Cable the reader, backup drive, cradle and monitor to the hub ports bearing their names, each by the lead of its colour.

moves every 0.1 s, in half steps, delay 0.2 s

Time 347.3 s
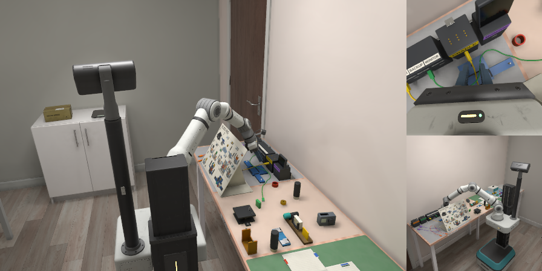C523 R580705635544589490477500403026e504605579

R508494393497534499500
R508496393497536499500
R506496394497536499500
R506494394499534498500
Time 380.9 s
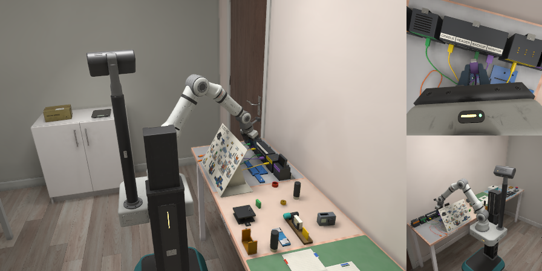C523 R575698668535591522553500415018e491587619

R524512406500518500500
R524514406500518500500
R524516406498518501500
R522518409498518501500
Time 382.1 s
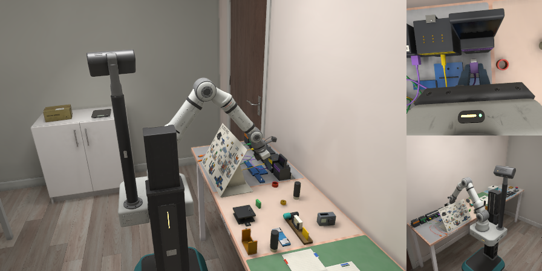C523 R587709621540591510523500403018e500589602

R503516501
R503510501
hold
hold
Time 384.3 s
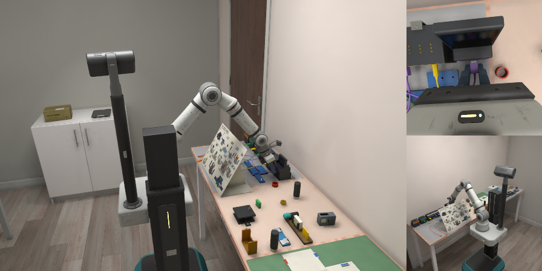C523 R593714620538592508522499403018e507594603

R541502508502500489500
R544502510
R534502507
R527500505
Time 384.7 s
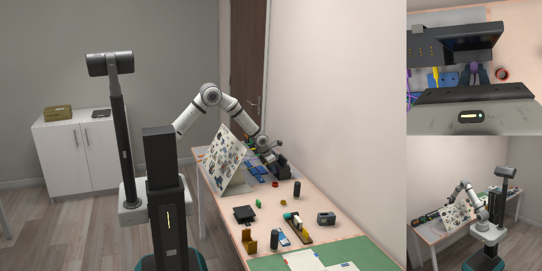C523 R595714620540591509522500402018e508595603

R516500503501500496500
R504500501499500498500
R499500498
R497500499500500500500
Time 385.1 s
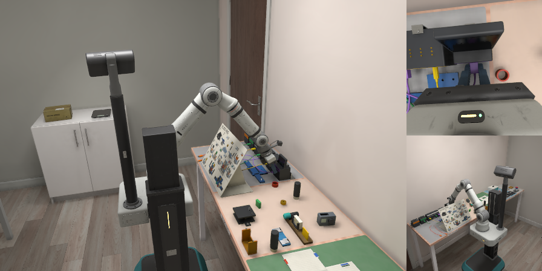C523 R595714620540591509522500403018e507595603

hold
hold
R495500498500502500512
hold
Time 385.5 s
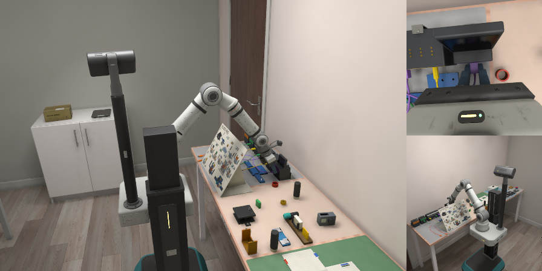C523 R595714620540591509522500403018e507594603

hold
R499498498
R500498500
R497496499
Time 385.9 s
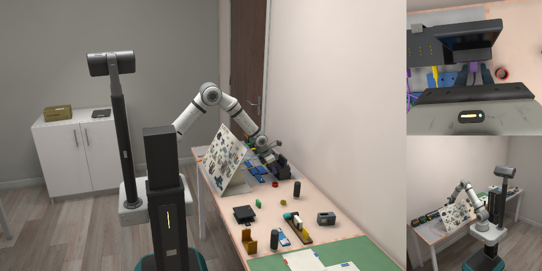C523 R594714620540591509522500402030e506594603

R491490499500498500500
R486482503500492500500
R481474507500486500500
R478472516500480500500
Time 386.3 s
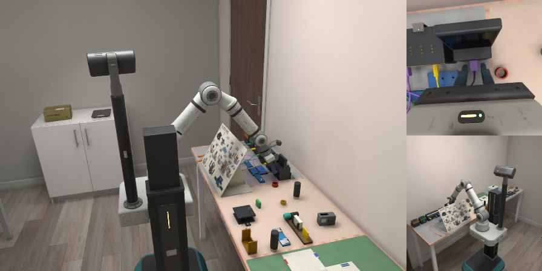C523 R593712620540591509524500403030e505593603

R477476525500474500500
R477480536500468500500
R476482540500466500500
R477484549500464500500
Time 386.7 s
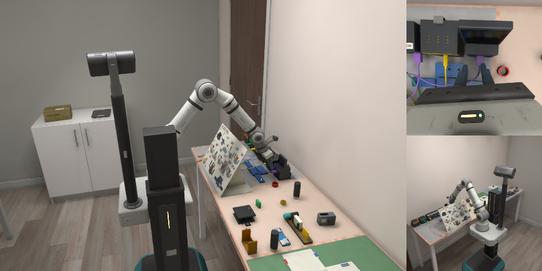C523 R588707625538591516540499408030e500589602

R477488553500462500500
R477490555502460499500
R477490555502460499500
R475492554500460500500
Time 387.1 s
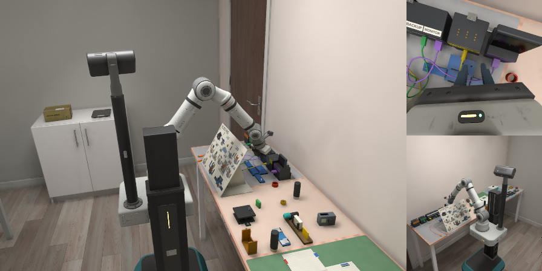C523 R584705634534591524560499420030e498588604

R472492553500460500500
R470492551501460502500
R467492550503462501500
R465494549502462499500
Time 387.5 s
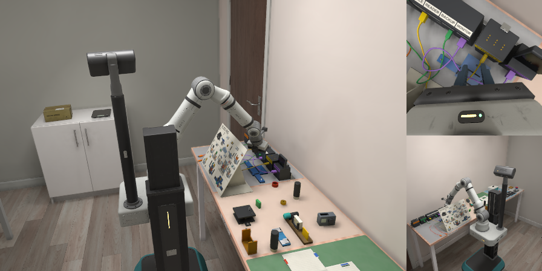C523 R578703646524591533582499442030e497588607

R462496548500460500500
R461494546500460500500
R461494546500462500500
R461494546502462499500
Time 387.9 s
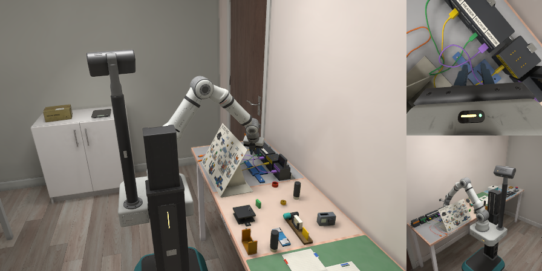C523 R572702655516591538593499464030e496588609

R461494546503460501500
R461496544501460502500
R461494544500462500500
R459494545500462500500
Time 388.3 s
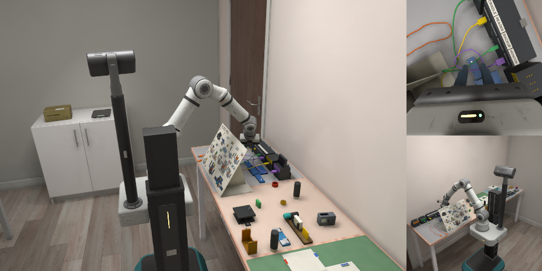C523 R563701665503591542600500494030e495588613

R461494544500462500500
R463496543501460502500
R461496544503460501500
R461494544502460499500
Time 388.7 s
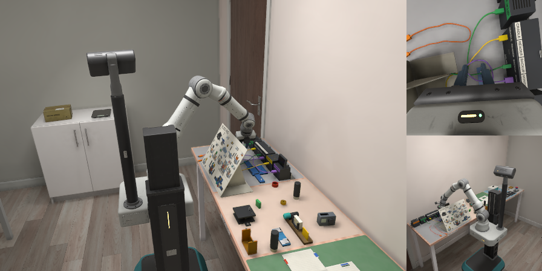C523 R555700674492591541598500521030e494589617

R461494544500462500500
R462494541500462500500
R462496541501462502500
R462494541501460502500
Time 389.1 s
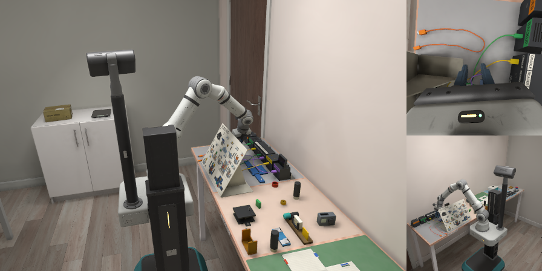C523 R547699683481591537588500547030e494591623

R461494544500460500500
R463494543502462499500
R462494541503462501500
R460496538501462502500
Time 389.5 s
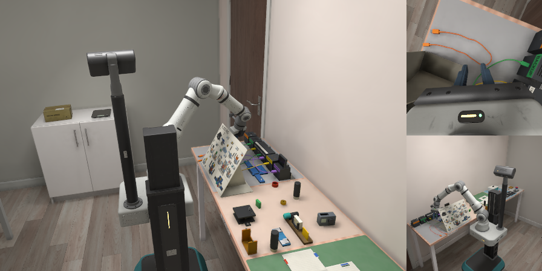C523 R540698691472591531574500567030e494593627

R460496536500460500500
R458500530500460500500
R458502524500462500500
R457506518501462502500
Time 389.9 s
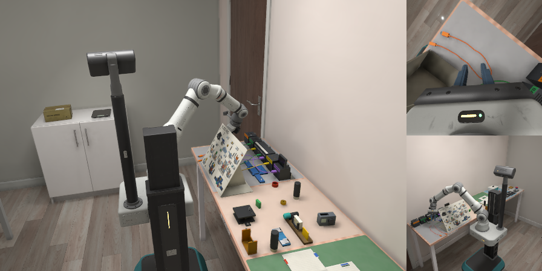C523 R532697699464591523553500585030e493595633

R455510510501462502500
R452516502501460502500
R450518497500460500500
R449520493500462500500
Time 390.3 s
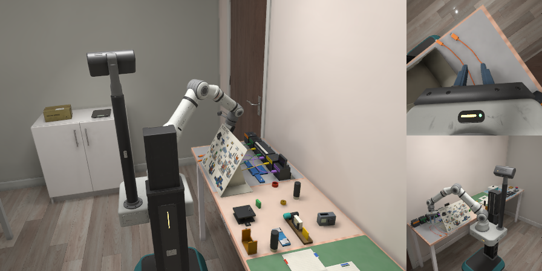C523 R522699702458590511525500597030e490598640

R450518491500464500500
R468512493500476500500
hold
hold
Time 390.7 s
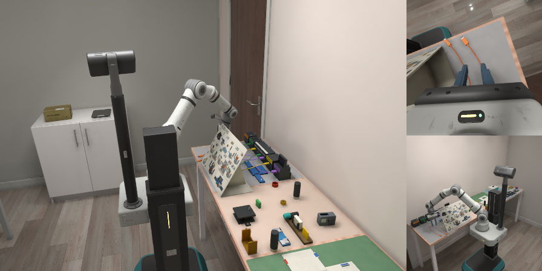C523 R513703701457590500501500600030e487598643

hold
hold
R481508494501486502500
R460518489501470502500
R447524487500462500500
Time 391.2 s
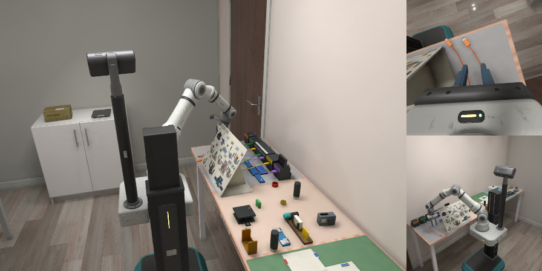C523 R513703700457590500500500600030e486598643

R447522489500460500500
R451520488500460500500
R452520490500462500500
R456520490500466500500
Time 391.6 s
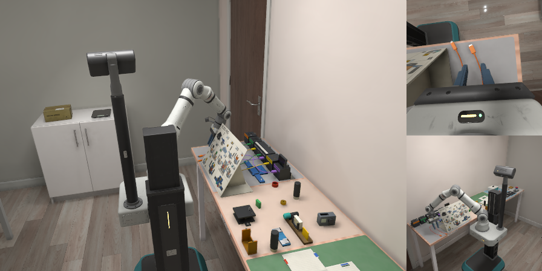C523 R502708698458590489474500596030e482598647

R461516491500470500500
R472512493500478500500
R482506496500486500500
R492504496
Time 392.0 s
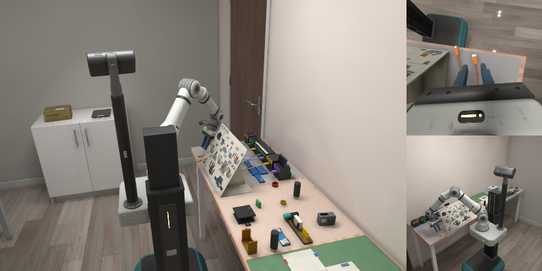C523 R494711696462590479452500588030e477598650

hold
hold
hold
R500506500
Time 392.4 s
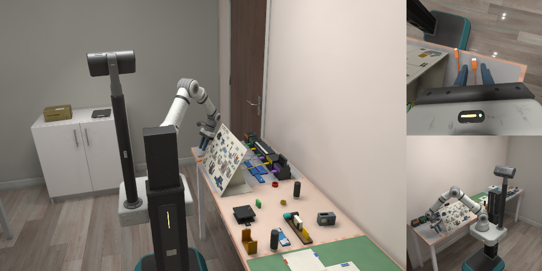C523 R492712696463590478449500586030e477598650

R497514499
R497526497
R494534496
R494538496
R497534497
